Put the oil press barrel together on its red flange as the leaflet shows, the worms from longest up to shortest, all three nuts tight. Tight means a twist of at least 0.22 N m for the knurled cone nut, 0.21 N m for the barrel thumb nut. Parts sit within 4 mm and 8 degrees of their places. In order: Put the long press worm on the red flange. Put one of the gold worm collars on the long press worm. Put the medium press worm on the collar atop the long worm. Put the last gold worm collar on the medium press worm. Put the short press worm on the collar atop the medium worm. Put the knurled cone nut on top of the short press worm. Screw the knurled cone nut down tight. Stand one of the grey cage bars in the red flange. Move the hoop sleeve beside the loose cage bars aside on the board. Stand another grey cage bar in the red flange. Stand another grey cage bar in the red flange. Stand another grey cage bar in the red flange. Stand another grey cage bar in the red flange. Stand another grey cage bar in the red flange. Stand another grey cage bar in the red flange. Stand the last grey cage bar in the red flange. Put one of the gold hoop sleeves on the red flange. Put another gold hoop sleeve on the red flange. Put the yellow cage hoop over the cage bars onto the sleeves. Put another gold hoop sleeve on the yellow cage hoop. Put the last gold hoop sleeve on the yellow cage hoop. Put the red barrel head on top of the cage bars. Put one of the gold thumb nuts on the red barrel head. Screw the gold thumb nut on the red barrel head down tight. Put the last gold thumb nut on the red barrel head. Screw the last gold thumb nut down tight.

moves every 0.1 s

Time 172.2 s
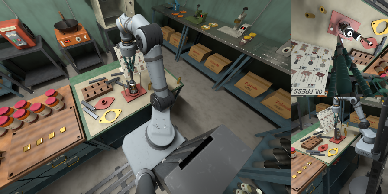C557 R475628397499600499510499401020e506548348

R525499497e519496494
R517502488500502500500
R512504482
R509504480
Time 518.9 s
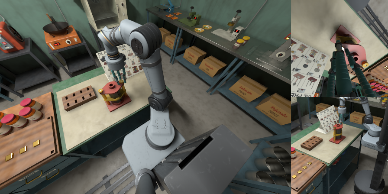C557 R458632370500600500549500413040e503543334

R500500500500446500500
R499500501500446500500
R500499500500446500500
R501500500500446500500
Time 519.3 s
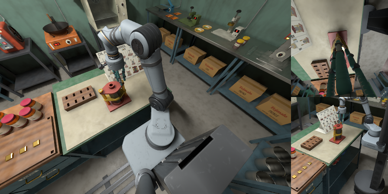C557 R457631370500600499597500476040e503543335

R500500500500448500500
R500500500500455500500
R500500500500465500500
R500500500500481500500
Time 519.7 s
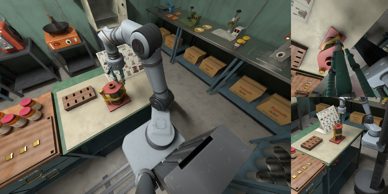C557 R458632370500600499591501541040e503544335

R500500500500494500500
hold
R500500500500500500480
hold
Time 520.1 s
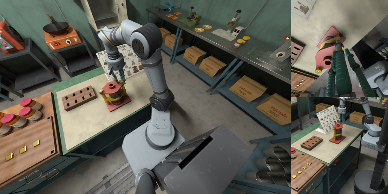C557 R457632370500600499588501547040e503544335

hold
hold
hold
hold
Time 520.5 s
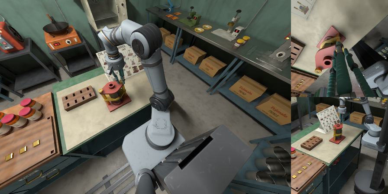C557 R458632370500600499588501547030e503544335

hold
hold
hold
hold
R499500500500510500500
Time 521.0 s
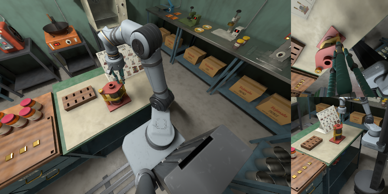C557 R458632370500600499589501547029e503544335

R499500500500521500500e502502501
R499500500500531500500
R499500500500537500500
R499500500500540500500
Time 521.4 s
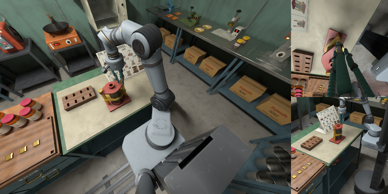C557 R457632370500600499600500506029e503544335

R499500501500539500500
R499500501500533500500
R499500501500526501500
R500500501500520501500
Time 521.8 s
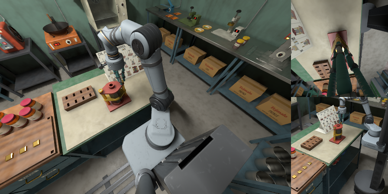C557 R457632370500600499590500457029e503543335

R500500501500517500500
R500500501500519500500
R500500501500522500500
R500500501500524500500
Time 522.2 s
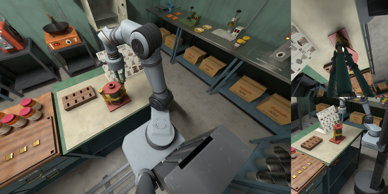C557 R458632370500600499574500433029e503543335

R500500501500524500500
R500500501500524500500
R500500501500525500500
R500500501500525500500
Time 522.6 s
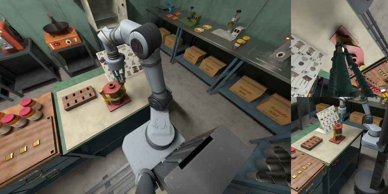C557 R457632370500600499545499411029e502543334

R500500501499523501500
R500500501500518501500
R500500500500493500500
hold
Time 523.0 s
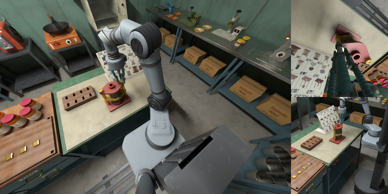C557 R457632370499600499530499405029e502543334

hold
hold
hold
R500500500500505499500
R500500500500512499500
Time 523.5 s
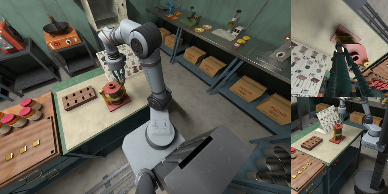C557 R457632370499600499534499406029e502543334

R500500500500517500500
R500500500500517500500
R500500500500511500500
hold
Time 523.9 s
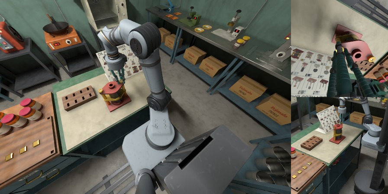C557 R457632370500600499514499401029e502542334

hold
R500500500500502500514
R500500500500501500513
hold
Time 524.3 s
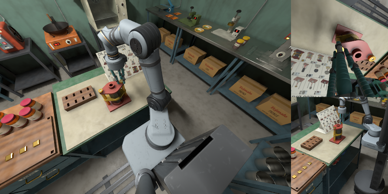C557 R457632370500600499513499401036e502542334

hold
hold
hold
R500498500
R500491500
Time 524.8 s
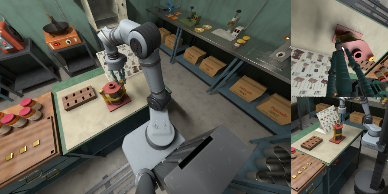C557 R457631370500600499513499401042e502542334

R500484500
R501475499
R501468498500500500506
R503470495
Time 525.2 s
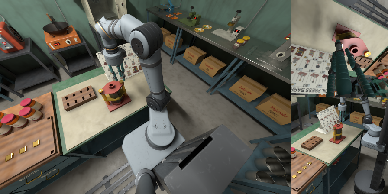C557 R458621369499600499513500401042e503541332

R506475491500501499518
R509479487
R510481484500500499519
R512482482
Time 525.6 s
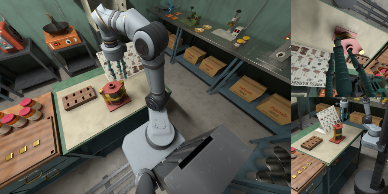C557 R461611364500600500512500401064e507540327

R512482482499500500516
R510485484499500500500
R508489489
R504495494
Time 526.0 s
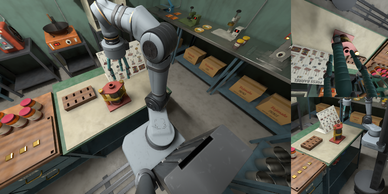C557 R466604358499600500512500401080e513539322

hold
hold
hold
hold
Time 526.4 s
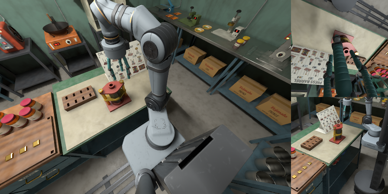C557 R466604357500600499512500401080e513539322

hold
hold
hold
hold
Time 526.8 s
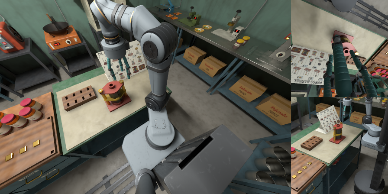C557 R466604357500600499512499401080e513539322

hold
hold
hold
hold
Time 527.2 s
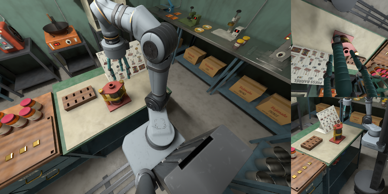C557 R466604357500600499512499401080e513539322

done
